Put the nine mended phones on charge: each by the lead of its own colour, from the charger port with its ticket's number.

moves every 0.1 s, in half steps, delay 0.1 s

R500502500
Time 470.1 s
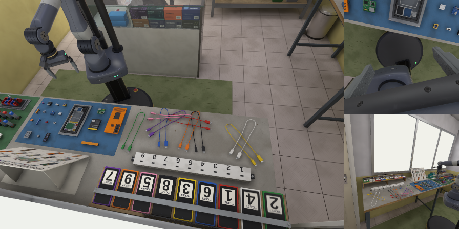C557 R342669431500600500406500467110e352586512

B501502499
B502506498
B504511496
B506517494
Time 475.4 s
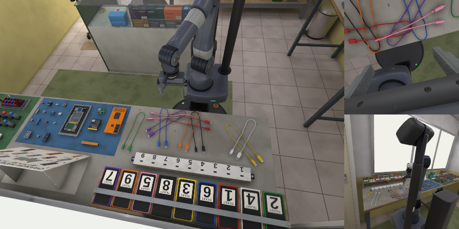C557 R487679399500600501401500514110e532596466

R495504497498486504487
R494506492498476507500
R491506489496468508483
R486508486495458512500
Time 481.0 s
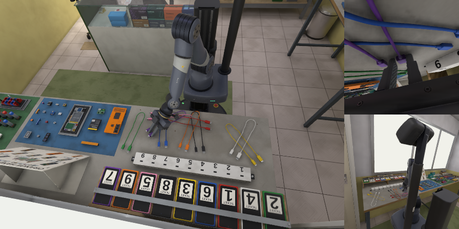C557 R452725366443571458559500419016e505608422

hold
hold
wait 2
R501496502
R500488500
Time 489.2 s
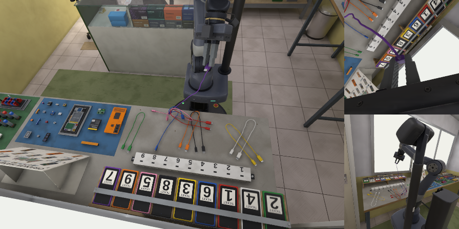C557 R524616375485579440574469441015e527600489

R580552494498484494500
R582554493498486494500
R580554494498486494500
R580554494498486494500
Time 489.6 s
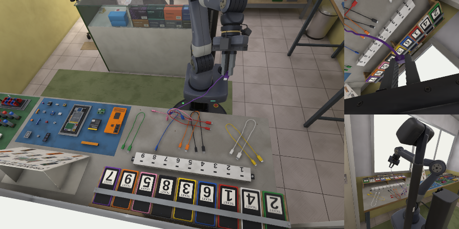C557 R542628374495578438579465450015e520601489

R580552494498486494500
R582554493498486494500
R577552494496486493500
R571548496495488494500
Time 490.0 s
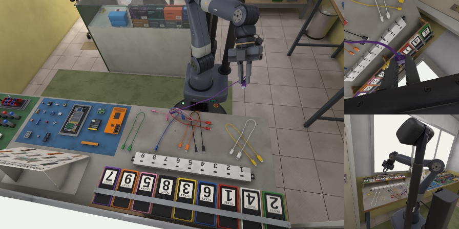C557 R560639372504577436583461459015e516600484

R549532496496492495500
R520512496497498497500
R480488498497506497500
R450468499499512498500
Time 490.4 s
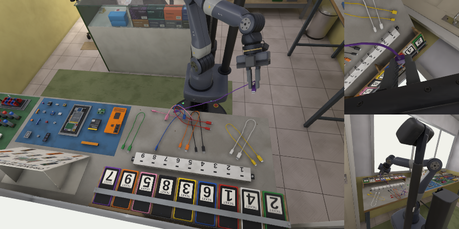C557 R569644371509575434583458463015e515599480

R430452500499516498500
R422448499497518500500
R418448500497518500500
R418446500497520500500
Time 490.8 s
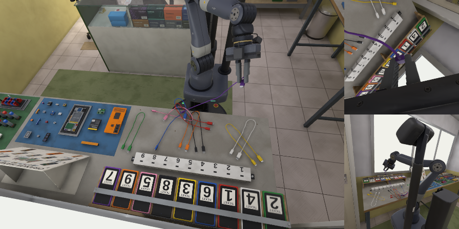C557 R554633371502574432577456455015e516600486

R419446499497520500500
R419446499497518500500
R419448499497518500500
R418446500496518501500
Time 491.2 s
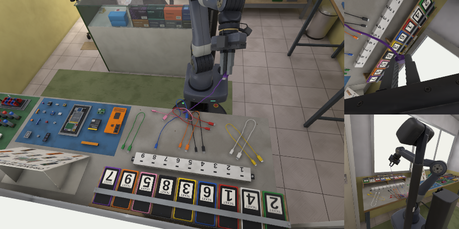C557 R536621371494572431570454445015e520601491

R418446500494518499500
R419448499494518499500
R418446497494520499500
R418446497494520499500
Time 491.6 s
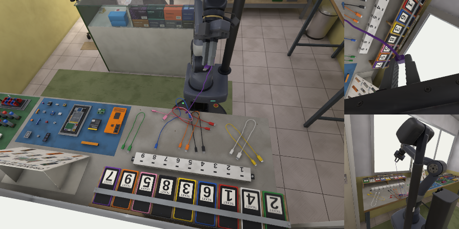C557 R518609371485570430562452438015e528601491

R419448499493518498500
R419448499492516499500
R419446499493518501500
R419446499493518501500
